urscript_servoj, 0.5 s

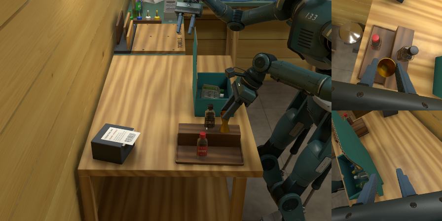R joints 52 43 -18 95 -95 96 -31, 527 -238 256, 29 60 -74, 90 -44 0, 40. L joints 76 72 -77 126 -117 71 49, 466 275 158, 51 -7 -85, -14 -99 0, 36. Torso joints 426. Base. Camera 798 1414 874, -10 -85 -52, -99 12 -1
servoj([0.8990, 0.7473, -0.3082, 1.6594, -1.6584, 1.6841, -0.5354]) # right
rq_move(162) # right
servoj([1.3276, 1.2533, -1.3522, 2.1913, -2.0452, 1.2310, 0.8554]) # left
rq_move(171) # left
set_torso([0.426])
set_base([0.000, 0.000, 0.0000])

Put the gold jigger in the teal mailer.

servoj([0.8953, 0.7477, -0.3079, 1.6599, -1.6593, 1.6818, -0.5374]) # right
servoj([1.4236, 0.9576, -1.3613, 2.2783, -2.0550, 1.4497, 1.1039]) # left
rq_move(182) # left
set_torso([0.427])
